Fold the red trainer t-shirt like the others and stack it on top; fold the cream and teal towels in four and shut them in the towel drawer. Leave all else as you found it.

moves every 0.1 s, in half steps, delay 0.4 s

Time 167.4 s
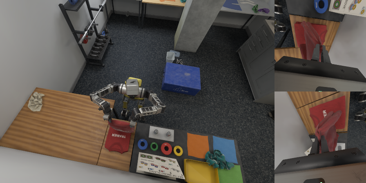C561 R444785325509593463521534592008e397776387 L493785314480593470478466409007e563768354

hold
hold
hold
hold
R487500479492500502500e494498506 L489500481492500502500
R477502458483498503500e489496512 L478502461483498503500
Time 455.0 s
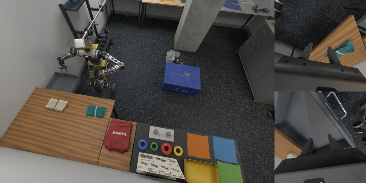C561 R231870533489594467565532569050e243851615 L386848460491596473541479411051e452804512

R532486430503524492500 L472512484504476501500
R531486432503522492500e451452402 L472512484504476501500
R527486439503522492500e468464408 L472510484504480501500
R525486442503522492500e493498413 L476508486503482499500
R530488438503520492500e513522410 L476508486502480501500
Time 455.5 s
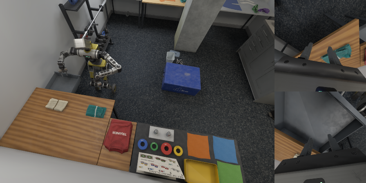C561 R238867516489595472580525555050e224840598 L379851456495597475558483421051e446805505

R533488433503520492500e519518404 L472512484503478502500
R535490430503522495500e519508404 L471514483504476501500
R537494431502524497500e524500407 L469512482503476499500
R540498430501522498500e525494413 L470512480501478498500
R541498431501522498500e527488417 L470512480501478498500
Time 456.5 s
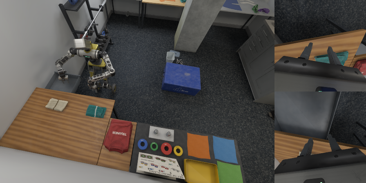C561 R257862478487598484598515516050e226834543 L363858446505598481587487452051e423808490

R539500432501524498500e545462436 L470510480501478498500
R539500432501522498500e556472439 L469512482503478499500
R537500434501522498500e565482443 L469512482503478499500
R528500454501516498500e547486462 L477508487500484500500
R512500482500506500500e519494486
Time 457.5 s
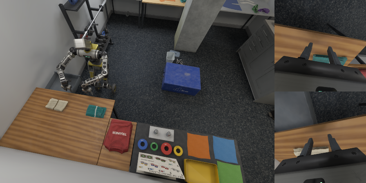C561 R273862450484599493598514483050e247821516 L350862438512598487598486483051e403810485

hold
L501500498
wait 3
B505500502
B516500506
B530500512
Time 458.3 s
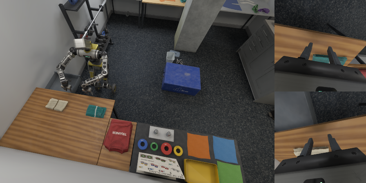C561 R273862450485599492598514483050e247821516 L350862438512598487598486483051e403810485

B543501516
B552501520
B558501522
R501500498 B561501523
L500500500 B559501523
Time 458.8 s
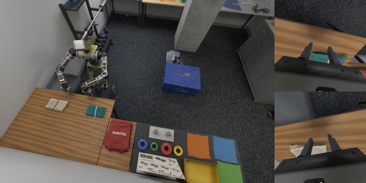C561 R275862437485598492598514486050e247822502 L353862427512598487598486486051e405810476

B554501521
B546501517
R499498502 B535501513
B521500509
hold
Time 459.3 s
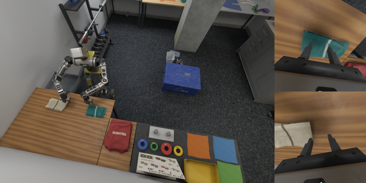C561 R283863403485599491599514494050e249821470 L361863399513599489599486494051e408810455

hold
hold
hold
hold
hold
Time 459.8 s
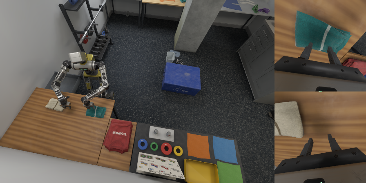C561 R287862389486599490599514497050e252821450 L365862387513598489599486497051e411810442

R496502502 L497502501
R478508512500504500500 L477508502500504500500
R458516523500508500500 L456516501500508500500
R448520528500510500500 L446520502500510500500
R448520528500510500500 L446520502500510500500
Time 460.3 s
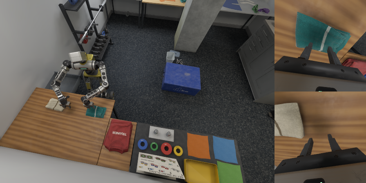C561 R287863389486599490599514497050e251822451 L365862388513598489599486497051e411810442

R449520526500510500500 L446520502500510500500
R448520528500510500500 L446520502500508500500
R448520528500510500500 L446520502500508500500
R452518525500508500500 L450520503500510500500
R470512516 L470512502
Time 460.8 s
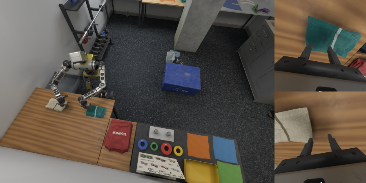C561 R275867395485598491598514490050e242824456 L353867388513599488599486490051e403812440

R489504505500502500500
hold
hold
hold
hold
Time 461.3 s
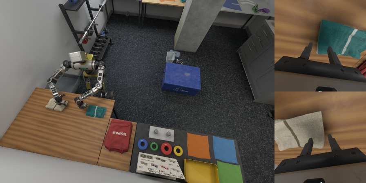C561 R264871401485598492598514483050e232826464 L341871388512599488598486483051e392814440

L500500500
L497500501
hold
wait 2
R503512499 L503512499
R503524499 L504524501
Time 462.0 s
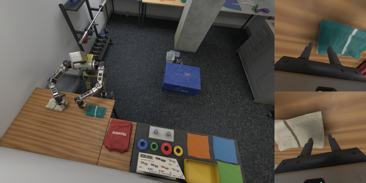C561 R264871401484598492598514483050e232826464 L341871388512599488598486483051e392814440

R503530499 L504530501
R503528499 L503530499
R502528501 L504530498
R502528501 L504526498
L502516501
R501506498
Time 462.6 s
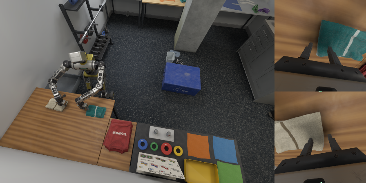C561 R264875400484598492598514483050e233828465 L342875389512599488598486483051e392816440

L500500500
R500500500
hold
R499502502 L500502500
R498504499 L500506500
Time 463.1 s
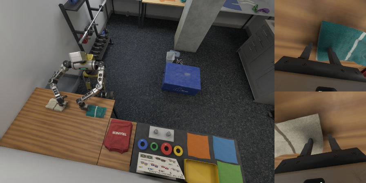C561 R265880400484598492598514483050e234830465 L342881388512599488598486483051e391818441

R498504499 L501508498
R500504500 L501506498
L500506500
R500504500 L500504500
R498506499 L501504498
R498508499 L501504498
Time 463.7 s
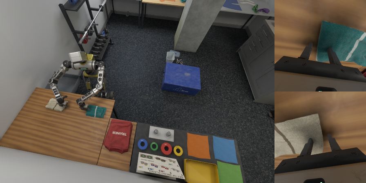C561 R265881400484598492598514483050e234830465 L343882388512599488598486483051e391819441

hold
R500504500501500498495 L501504498500500500494
R497504501 L503506499
R496504499500500500495 L506506499500500500489
R494504501
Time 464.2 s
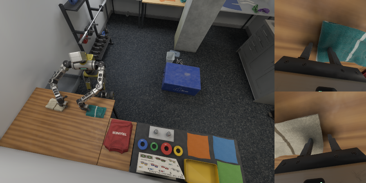C561 R265882400484598492598514483050e234830465 L343882388512599488598486483051e391819441

R496506499500500500495 L506504499500500500484
R494506501 L506504499
R494506501501500498495 L506504499500500500495
R493506500 L506506499
R494506501500500500495 L506506499500500500495
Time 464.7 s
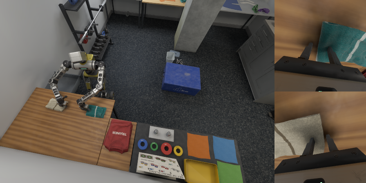C561 R264882400484598492597514483035e234830466 L344883388512598487598486483035e392819441

R493506500 L507508497
R496506499500500500495 L506508499502500501495
R494506501 L507506500
R494506501501500498494 L506508499500500500494
R493506500 L508508498
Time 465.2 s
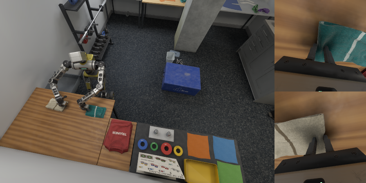C561 R263882401484598492598514483025e233830466 L344882388512598487597485483025e392819441

R493508500500500500494 L508508498500500500493
L508508498
R494508501502500501495 L508508498502500501495
R492508502
R492508502502500501495 L506508499501498498495
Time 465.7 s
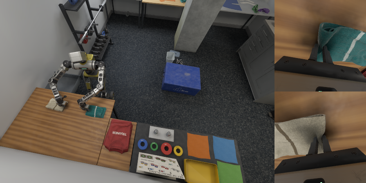C561 R262882401485599492598514483013e232830467 L346882387512598486598486483013e394819441

R492508502500500500495 L508506498501498498495
R492508502501500498495
R494508501503500499495
R494508501502500501500
R497506501 L506510499
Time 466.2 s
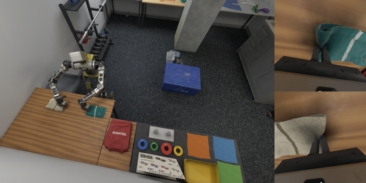C561 R261882401484598492598514483010e232830467 L346882387511598487598486483009e395819441

hold
hold
hold
R497504501 L503504499
R497498501 L504498501
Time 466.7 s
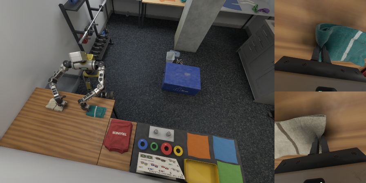C561 R260882401485598492598514483009e231829467 L347882387511598487598487483009e395819441

R496486502 L506486499
R496472502 L506472499501500498500
R496464502 L506462499
R494460501500502500500 L504460501
R492462502498502499500 L507460500
R490464501497500498500 L511462498500500500500
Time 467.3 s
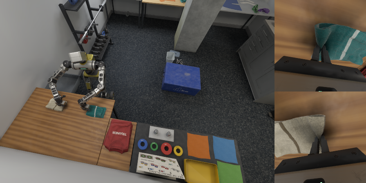C561 R260880401485598492598514483008e231829467 L348880387512598487598486483008e396818441

R487464501497498498500 L514464497499500502500
R487462501497500498500 L511464498
R488462504497500498500 L513464499499500502500
R489464502495500497500 L511462498
R487464501495500497500 L511462498499500502500
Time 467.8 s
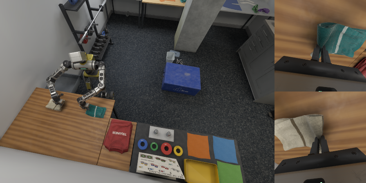C561 R257868402486599490598512483008e228824468 L350868387511598487598487483008e400812440

R487464501495500497500 L511464498498500503500
R487464501 L514464497
R488464504497500498500 L514464497499500502500
R485464504495500497500 L516464498497500501500
R481462504493500496500 L517464500496500502500
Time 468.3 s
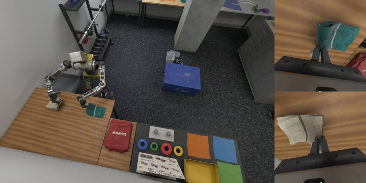C561 R254858402489598486598509482008e224820470 L353858386509599485598488483008e404807440

R479462505493498496500 L520464499
R481464507494498498500 L521464497498500503500
R481464507494500498500 L520462499496500502500
R479464505495500497500 L522464500496502502500
R479464505493500496500 L520462499
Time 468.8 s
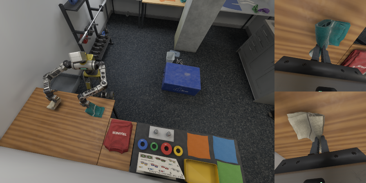C561 R250849403491598482598505482008e222817473 L357849386507598483598490483008e408804441

R479464505493500496500 L520464499496500502500
R482464505494500498500 L520464499
R481462504494500498500 L523464498498500503500
R479464505492498497500 L521464497498502503500
R478466507492498497500 L522464500496502502500
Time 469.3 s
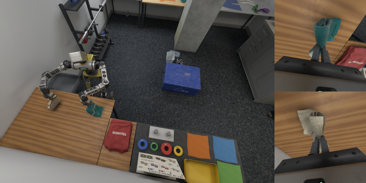C561 R244839405494597476598502483008e218814477 L363839385505598480598491483008e413800442

R478466507492498497500 L522464500494502501500
R478466507492498497500 L523466498495502504500
R479464505492498497500 L523466498495502504500
R478466507492498497500 L523466498496502502500
R478466507493498496500 L523466498496504502500
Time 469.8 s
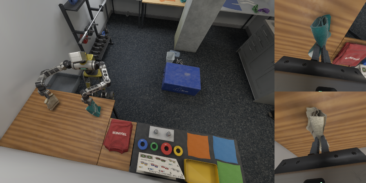C561 R239830406496595470599499483008e215810481 L369829385503597477598493482008e418796444

R479468505493498496500 L523468498
R488480504 L514478500
L504492501499500502500
R498500499
hold
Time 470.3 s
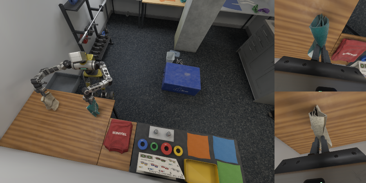C561 R233820408499593464599495485008e212808485 L375820385500596473598495480008e423793447

hold
hold
hold
hold
hold
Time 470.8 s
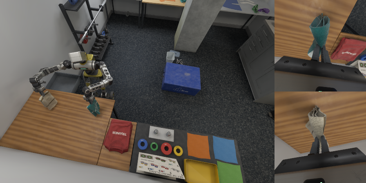C561 R231819409500593463599495486008e212807486 L376818385499596472598495480008e425792447

hold
hold
R502498501498500499500
hold
R500500500
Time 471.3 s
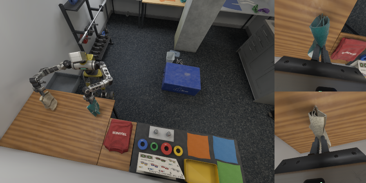C561 R231819409500593463599495486008e212807486 L376818385499596473598495480008e425792447

hold
hold
hold
L500500500
hold
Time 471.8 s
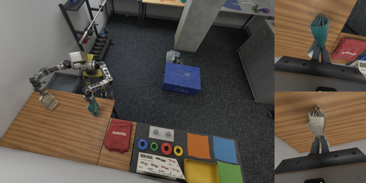C561 R232819409500593462599494486008e212807486 L376818385499596473598495480008e425792447

hold
hold
hold
hold
hold
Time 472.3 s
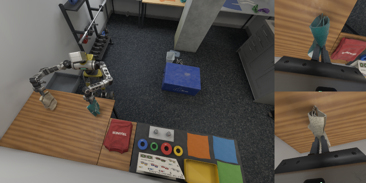C561 R232819409500593462599494485008e212807486 L376818385499596473598495480008e425792447

hold
hold
hold
hold
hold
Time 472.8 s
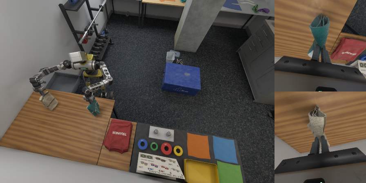C561 R232819409500593462599494485008e212807486 L376818385499596473598495480008e425792447

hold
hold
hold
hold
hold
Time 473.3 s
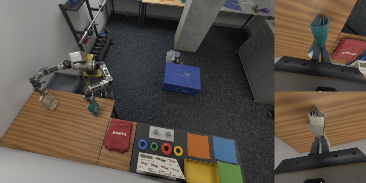C561 R232819409500593462599494485008e212807486 L376818385499596473598495480008e425792447

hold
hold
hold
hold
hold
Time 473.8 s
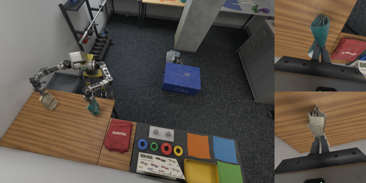C561 R232819409500593462599494485008e212807486 L376818385499596473598495480008e425792447

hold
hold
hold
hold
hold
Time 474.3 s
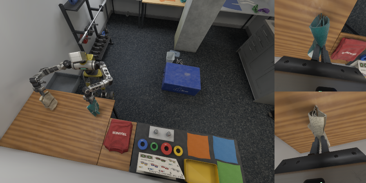C561 R232819409500593462599494485008e212807486 L376818385499596473598495480008e425792447

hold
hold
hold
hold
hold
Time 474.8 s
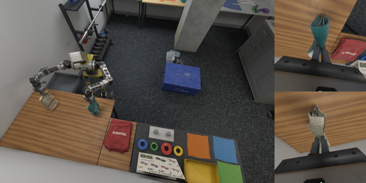C561 R232819409500593462599494485008e212807486 L376818385499596473598495480008e425792447

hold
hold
R511498498498486503500 L501498503501504498500
R523498494497474508500 L503498507502508497500
R529498493499470509500 L504498508501510496500
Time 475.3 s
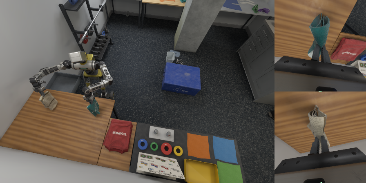C561 R232819409500593462599494485008e212807486 L376818385499596473598495480008e425792447

R529496493499470509500 L507498507501510496500
R528496495497470508500 L507498507502510497500
R526498493497470508500 L504498508502510497500
R526498493497468508500 L503498509502510497500
R526498493497468508500 L504498508501510496500
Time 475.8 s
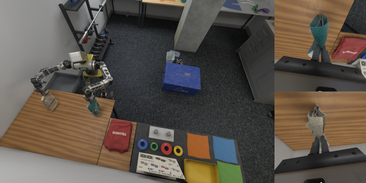C561 R237818407502592462600500506008e213807484 L377818386500596473596492474008e425791448

R528496495498470511500 L504498508501510496500
R528496495498470511500 L504498508503510495500
R528498495499470509500 L507498507503510495500
R526500493497470508500 L506498506501510496500
R526498493497470508500 L504498508501510496500
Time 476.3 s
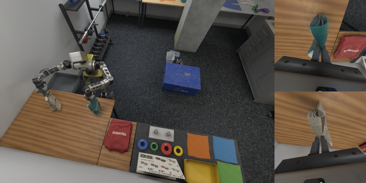C561 R243818406506592460595508531008e214807482 L378818388501597474594490466008e426791448

R528496495497470508500 L504498508501510496500
R528498495499470509500 L504498508502510497500
R528498495499470509500 L504498508503510495500e504490505
R525498495497470508500 L506498506502510494500e504486505
R525498495497470508500 L504498508501510496500e507486507
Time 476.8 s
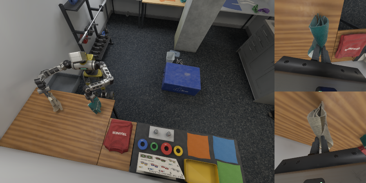C561 R252817404509591461580517558008e217807477 L380817390503597476589486457008e427790449

R528498495499470509500 L504498508502510497500
R528498495499470509500 L506498509502508497500
R528498495497470508500 L507498507501510496500
R526498493497470508500 L504498508501510496500
R528498495499470509500 L504498508503510495500
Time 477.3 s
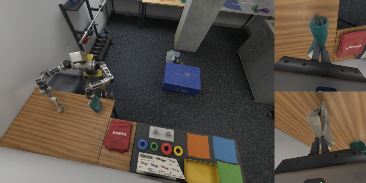C561 R258817402512592462562523575008e219807474 L381817392505597477585484450008e428788450

R527498496499470509500 L506498506503510495500e504488505
R525498495497470508500 L506498506501510496500e506486506
R525496495497470508500 L504498508501510496500e504488505
R528498495497470508500 L504498508502510497500e504490505
R528498495499470509500 L506498506502510497500
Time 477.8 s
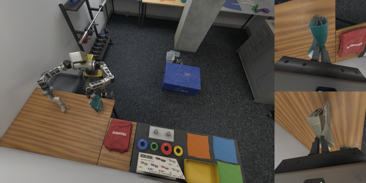C561 R266816401515592465534529590008e223807468 L383817394507597479579481442008e430787451

R528498495499470509500 L506498509503510495500
R526498493497470508500e511484488 L506498509502510494500
R525498495497470508500e509482490 L504498508501510496500
R525498495496472509500e511484488 L504498508502510497500e504490505
R527498496499472509500 L504498508503510495500e503484507
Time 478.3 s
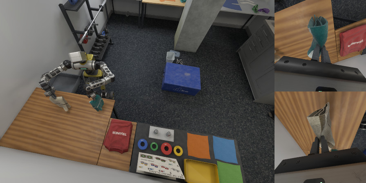C561 R274816399517593467505532595008e227806464 L384816396509597479573479435008e431785453

R527498496499470509500 L506498506501510496500e503486507
R527498496499470509500 L506498506501510496500
R525498495499470509500 L504498508502508497500
R526498493497470508500 L504498508503510495500
R526498493497470508500 L504498508502510494500
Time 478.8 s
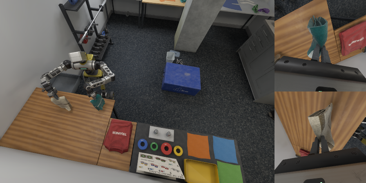C561 R281815398518594470477533591008e231802460 L385816398512597480566477429008e432782454

R525498495498470511500 L507498507501510496500
R524498497499472509500 L506496506502508497500e504488508
R516498498499482504500 L502498504501506498500
R506500499499494502500
R500500500 L499500502
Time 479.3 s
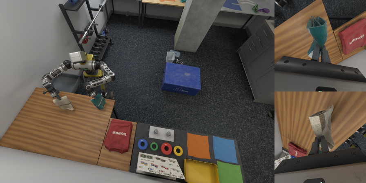C561 R288815396518595474450532580008e236800456 L387815400514597480559476423008e433782455

hold
hold
hold
hold
R499498502
